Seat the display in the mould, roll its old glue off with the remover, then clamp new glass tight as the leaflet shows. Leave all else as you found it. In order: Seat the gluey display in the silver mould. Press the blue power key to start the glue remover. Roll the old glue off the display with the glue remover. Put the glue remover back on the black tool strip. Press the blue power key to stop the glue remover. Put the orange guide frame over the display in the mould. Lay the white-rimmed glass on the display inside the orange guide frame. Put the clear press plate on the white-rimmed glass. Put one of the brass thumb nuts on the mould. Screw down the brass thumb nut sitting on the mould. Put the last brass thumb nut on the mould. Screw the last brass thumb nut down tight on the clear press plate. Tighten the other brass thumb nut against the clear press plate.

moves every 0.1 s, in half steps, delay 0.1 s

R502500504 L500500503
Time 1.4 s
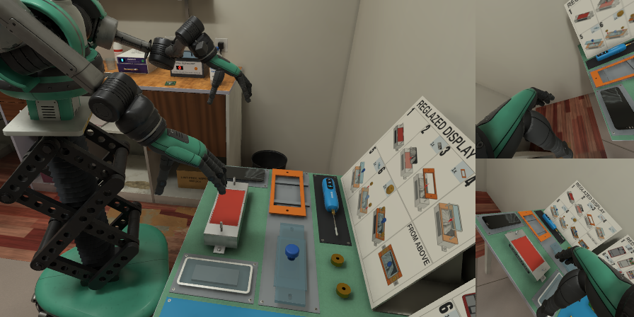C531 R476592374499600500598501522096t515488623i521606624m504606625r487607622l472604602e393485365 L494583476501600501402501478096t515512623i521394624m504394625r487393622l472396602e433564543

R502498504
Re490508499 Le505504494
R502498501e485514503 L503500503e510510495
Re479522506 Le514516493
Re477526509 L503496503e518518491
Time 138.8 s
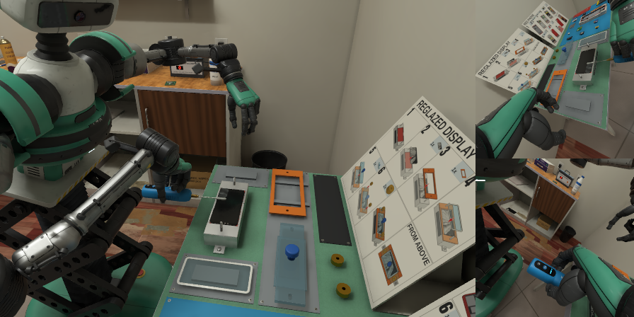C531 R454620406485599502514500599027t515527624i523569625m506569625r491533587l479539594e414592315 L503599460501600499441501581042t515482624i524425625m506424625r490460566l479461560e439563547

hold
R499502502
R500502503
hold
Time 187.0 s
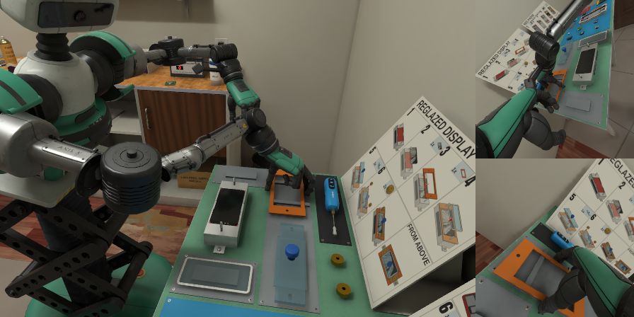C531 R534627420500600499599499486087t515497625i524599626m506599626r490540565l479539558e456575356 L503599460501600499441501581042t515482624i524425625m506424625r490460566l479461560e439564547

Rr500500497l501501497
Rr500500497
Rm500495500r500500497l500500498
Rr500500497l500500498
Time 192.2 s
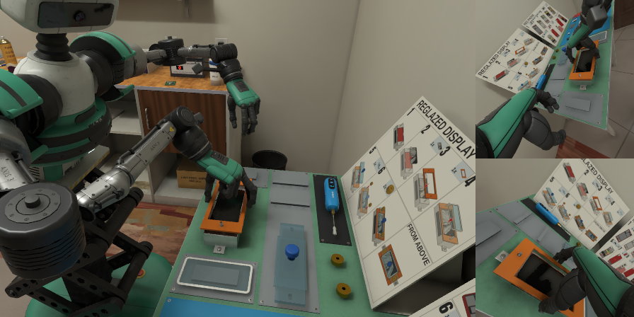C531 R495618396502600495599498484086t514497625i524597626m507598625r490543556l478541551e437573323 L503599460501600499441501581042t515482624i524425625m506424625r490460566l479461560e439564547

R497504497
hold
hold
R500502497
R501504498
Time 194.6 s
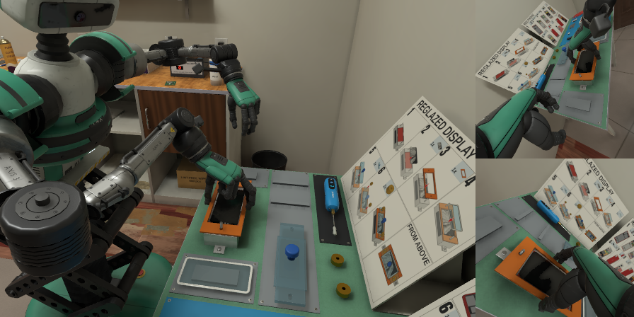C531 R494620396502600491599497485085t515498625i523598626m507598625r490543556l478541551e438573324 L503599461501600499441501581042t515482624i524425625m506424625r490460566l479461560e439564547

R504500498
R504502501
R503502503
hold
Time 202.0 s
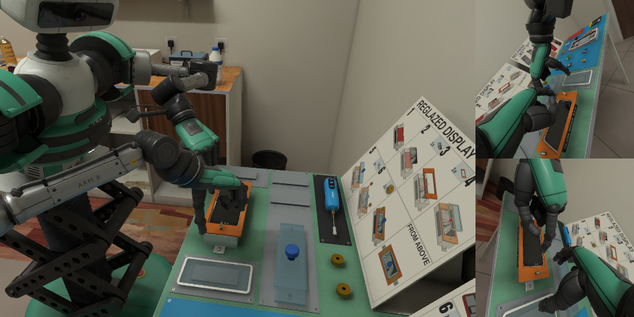C531 R491607368516598491567496574083t515498625i523596625m506595625r490540566l479539560e401564303 L478604395520598492442518579000t533422595i529390622m505460564r490462559l478462554e473574498

R495500459497462497500 L459510397495500490500e509506387
R494500461494460498500 L461520401495500490500e500512392
R495496462494460498500 L468542420496500492500
R495500462496460499500 L477568444
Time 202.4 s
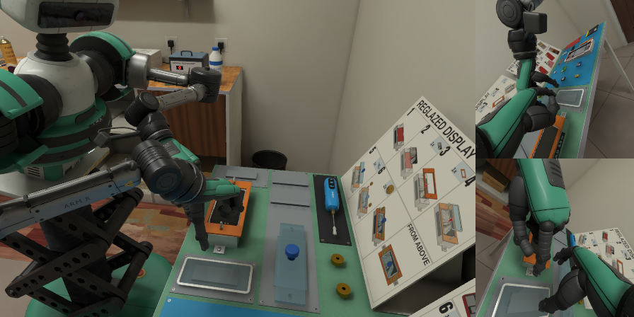C531 R490607360520598493545497589083t515498625i523596625m506595625r490540566l479539560e398564302 L471607374526596489443524579000t533422595i529390622m505460564r490462559l478462554e474576477

R497502463497462497500 L488574471
R496510465497464497500 L496568489498500499500
R496530473496472499500 L500550500
R497546482497482500500 L500536503e496512505
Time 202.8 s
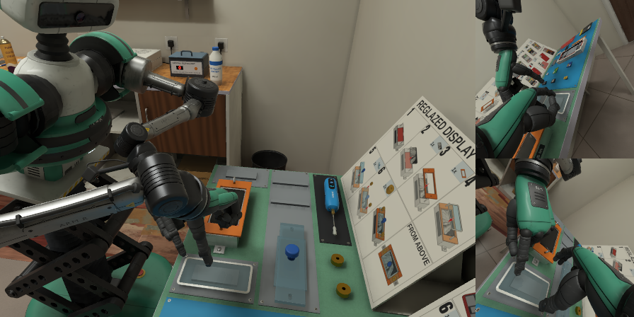C531 R490609352523597497521498598083t515498625i523596625m506595625r490540566l479539560e399565302 L469622368527596489443525578000t533422595i529390622m505460564r490462559l478462554e472583473

R499548492 L500518503
R500534497
R500518500
hold
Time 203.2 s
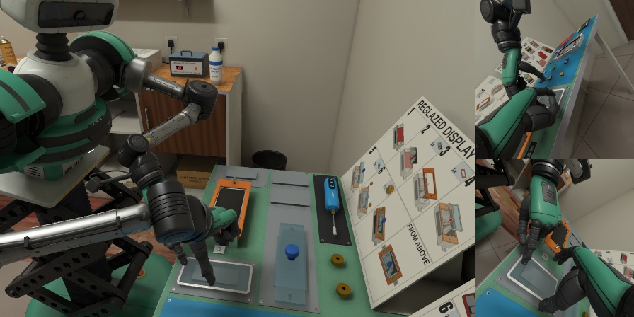C531 R490617351523597498515499599083t515498625i523596625m506595625r490540566l479539560e399566303 L469625369527596489443525578000t533422595i529391622m505460564r490462559l478462554e472583474

L500498500
hold
R500498500500498500500
hold
hold
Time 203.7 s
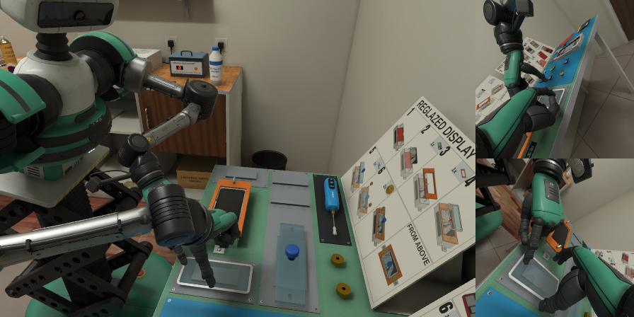C531 R490617351523597498515499599083t515498625i523596625m506595625r490540566l479539560e400566303 L469625369527596489443525578000t533422595i529391622m505460564r490462559l478462554e472583474

hold
L500506500
L501512498
L503518500
L503516500
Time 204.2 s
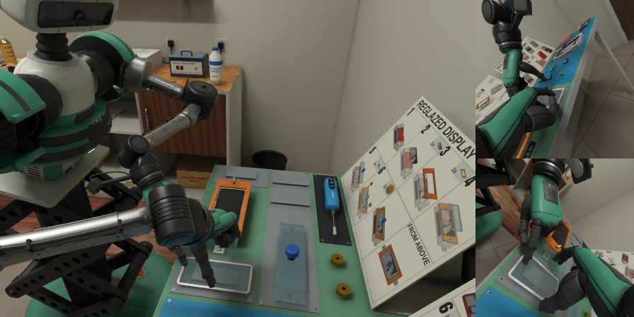C531 R490617351523597498515499599083t515498625i523596625m506595625r490540566l479539560e400566303 L469626369527596489443525578000t533422595i529390622m505460564r490462559l478462554e471584474

L502516501
L500512500
L500510500
L500506500
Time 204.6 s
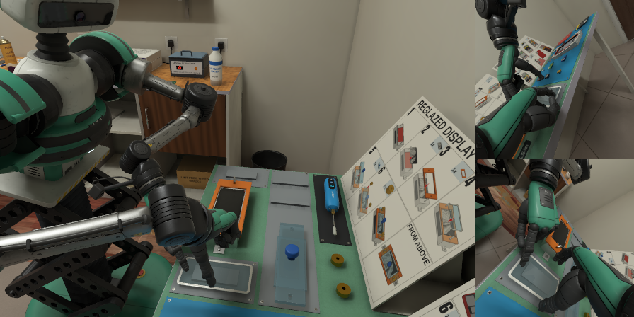C531 R490617351523597498515499599083t515498625i523596625m506595625r490540566l479539560e400566303 L470629369527596489443525578000t533422595i529390622m505460564r490462559l478462554e471585474

hold
hold
hold
hold
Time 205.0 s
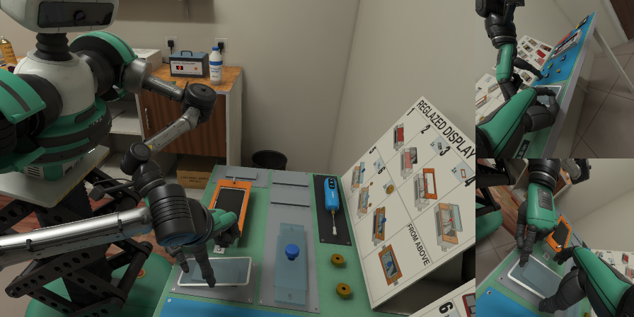C531 R490617351523597498515499599083t515498625i523596625m506595625r490540566l479539560e400566303 L470630369527596489443525578000t533422595i529390622m505460564r490462559l478462554e471586474

L500502500i500499499
hold
L500502500
L500502500
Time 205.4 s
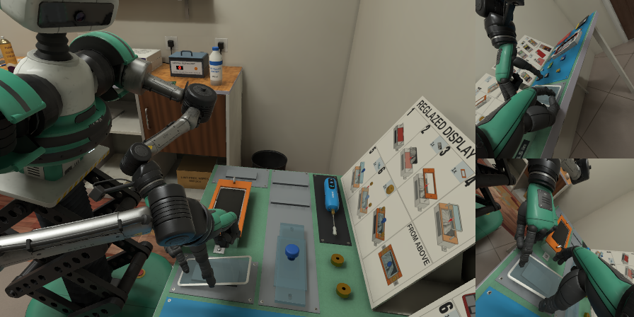C531 R490617351523597498515499599083t515498625i523596625m506595625r490540566l479539560e400566303 L470630369527596489443525578000t533422595i529390621m505460564r490462559l478462554e471586474

Li499501500
L500504500i499501501
L500504500
Li500502501
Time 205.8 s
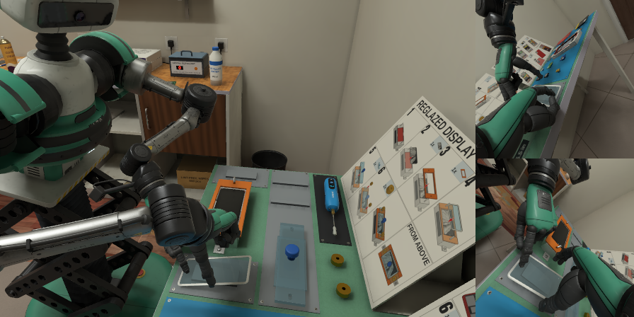C531 R490617351523597498515499599083t515498625i523596625m506595625r490540566l479539560e400566303 L469631368527595488444526578000t533422595i528389621m505460564r490462559l478462554e471586474

hold
hold
R498510499
R497520500
R497530500 L500504500
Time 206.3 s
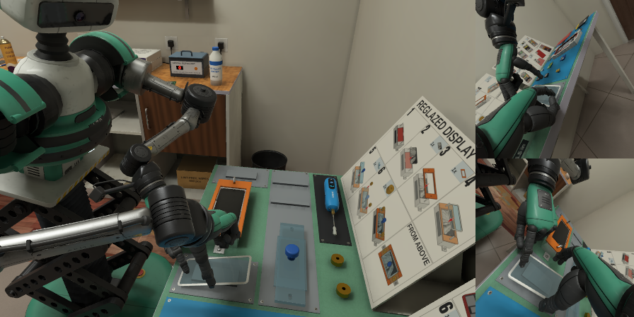C531 R489619351523597498515499599083t515498625i523596625m506595625r490540566l479539560e399566303 L469631369528595488444526578000t533422595i528389621m505460564r490462559l478462554e471586474

R499534502 Li501503501
R500526500 L500502500
R500516500 Li501503502
L500502500502500501500
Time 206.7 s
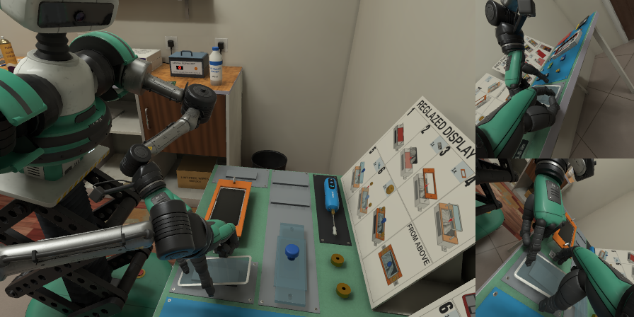C531 R489624351523597498515499599083t515498625i523596625m506595625r490540566l479539560e400568303 L469631368528595488443526578000t533422595i529389621m505460564r490462559l478462554e470586474

R500502500
Li501502501
Li501501500
hold
Rt500504500i500493501m500495500
Rt500509500m500489500 Li500503501
